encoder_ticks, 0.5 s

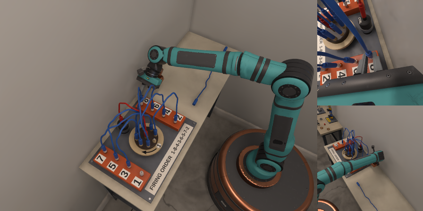R joints 18 13 96 43 72 82, 797 -86 103, 26 59 -76, 91 -41 0, 16. Camera 625 523 1014, 8 -53 -84, -98 -17 2
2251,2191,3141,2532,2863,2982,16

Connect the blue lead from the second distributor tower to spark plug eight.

2249,2197,3152,2532,2851,2974,0
